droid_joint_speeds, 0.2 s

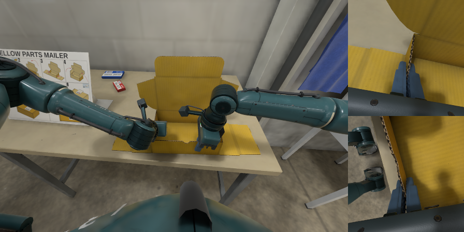R joints 83 32 -91 111 85 -77 -12, 391 -47 47, -1 18 -98, 100 2 -1, 4. L joints 95 32 -123 123 24 -77 116, 484 124 44, 77 4 -63, 6 -100 1, 3. Torso joints 328. Base. Head 6 44. Camera 108 8 460, 72 7 -69, 10 -99 0

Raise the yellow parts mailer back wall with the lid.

[0.02, 0.01, 0.03, 0.03, 0.03, -0.02, 0.01, 0.82, 0.07, 0.04, 0.05, 0.07, 0.09, -0.02, -0.05, 1.00, 0.000, 0.000, 0.000, 0.00, 0.00, 0.00]
